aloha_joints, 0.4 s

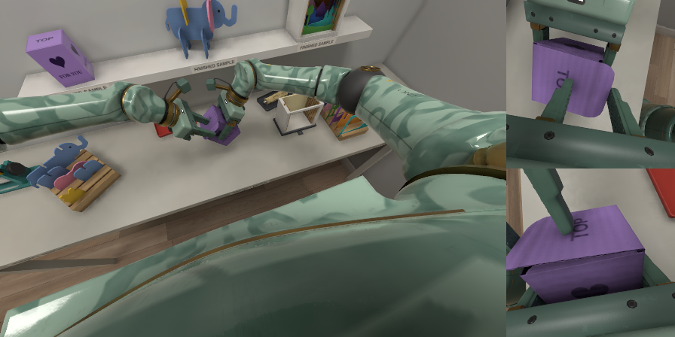R joints 69 26 -82 71 -97 67 -75, 523 -48 149, -2 60 -80, 100 1 -1, 84. L joints 91 26 -111 91 -85 35 -41, 485 -13 201, 11 -63 -77, -99 -8 -7, 46. Torso joints 451. Camera 93 -22 627, 42 -16 -89, -35 -94 0
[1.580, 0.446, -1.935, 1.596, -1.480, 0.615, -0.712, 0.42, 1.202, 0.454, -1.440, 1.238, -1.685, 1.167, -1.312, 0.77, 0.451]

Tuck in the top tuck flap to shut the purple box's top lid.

[1.659, 0.437, -2.069, 1.740, -2.098, 0.443, 0.042, 0.41, 1.201, 0.458, -1.441, 1.246, -1.685, 1.168, -1.316, 0.73, 0.451]
